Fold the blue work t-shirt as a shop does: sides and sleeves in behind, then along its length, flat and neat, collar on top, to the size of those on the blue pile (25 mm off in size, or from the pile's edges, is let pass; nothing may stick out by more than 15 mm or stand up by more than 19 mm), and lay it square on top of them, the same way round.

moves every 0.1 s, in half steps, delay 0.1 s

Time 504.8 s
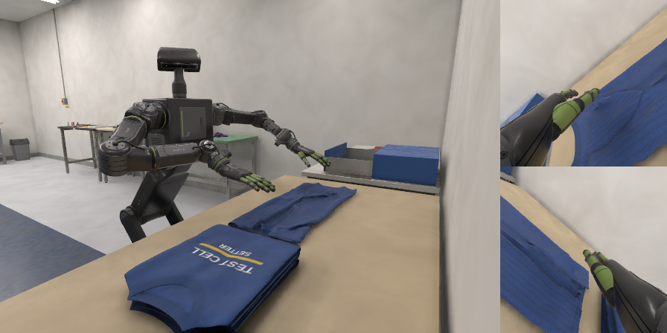C512 R505578485527595486585469457029t555604574i527643596m504653602r482645598l460623585e405539460 L577578590525595481424531557057t575446607i522379617m504368618r485368610l463381590e515520681

Lt442565516i499515507m500522507r503523511l508511510
Lt465534501m500514503r501514505l504506505
Lt491514497l502503503
Lt494505498r500503501l502504502
Lt494502499l502503502
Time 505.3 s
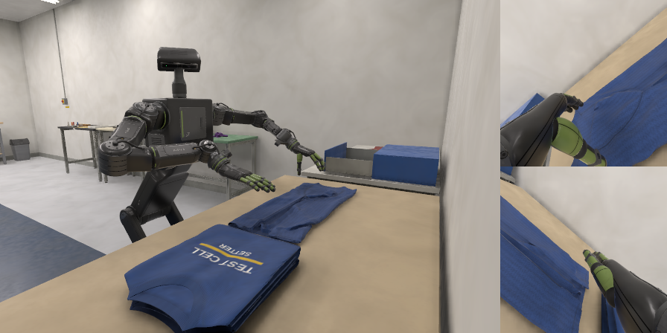C512 R505578485527595486585469457029t555604574i527643596m504653602r482645598l460623585e405539460 L577578590525595481424531557096t520513623i521394624m504393625r487392621l471394601e515520681

Rt502499501i499499502
Rt516485508i498492509m500495505r501498502 Ll500501501
Rt522458527i496481519m500483514r502490509l501498503 Ll500501500
Rt505429542i495472522m500469519r503483515l504495507
Rt465411542i496472518m500467516r504471518l509487513 Ll500499499
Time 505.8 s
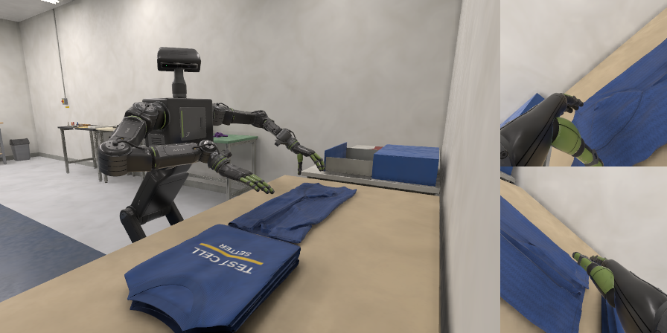C512 R505578485527595485585469457049t577566599i523626614m504636616r484635607l462621588e405539460 L577578590525595481424531557096t515512623i521394624m504393625r487393621l472398604e515520681

Rt444424525i498480510m500471509r504475514l509486513
Rt455455507r502482508l506491508
Rt478478497r501491503
Rt488491497l502496503
hold
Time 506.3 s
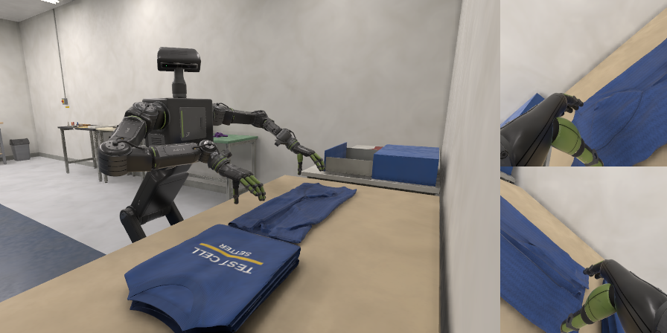C512 R505578485527595486585469457096t520489624i521602626m504607625r487607621l471605602e405539460 L577578590525595481424531557096t515512623i521394624m504393625r487393621l473399604e515521681

hold
hold
R494498501500496500500t500518502i500491500m500488500r500487500l500491505 L491496490500504500500t500485502i500517502m500512500r500512500l500511505
R488496503500492502500 L482496476500508500500
R481496505499486504500t500515501i500490500m500488500r500488500l501491504 L472496462502514500500t500487501i500514501m500512500r500512500l500511504
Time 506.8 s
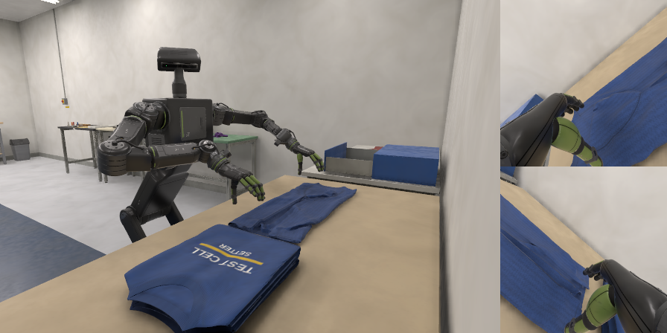C512 R504578485527595486586469459087t515497624i521596626m504600625r488599622l472600605e404539460 L576578589524595481425531559088t515506624i521404626m504400625r488400622l473405607e515521681

R477496508499482504500t500511500i500492499m500488500r500488500l501490503 L465496451504518499500i500510500m499512500r500512500l500512501
R473498509500478506500t500512500i500490500m500488500r500488500l500491502 L456496441504522501500i500510499m499512500r500512500l500512500
R469496510498474507500t500513500i500490500m500488500r500488500l500484501 L450496432504526501500t500498498i500510499m500512500r500512500l500509500
R467496510498474507500i500489500m500488500r500489500 L449496428502528501500t500492499i500505500m500512500r500512500
R467496510498474509500t500502500i500496500m500495500r500495500l500495500 L449496428502528501500t500489500i500505500m500505500r500505500l500502500e529504458
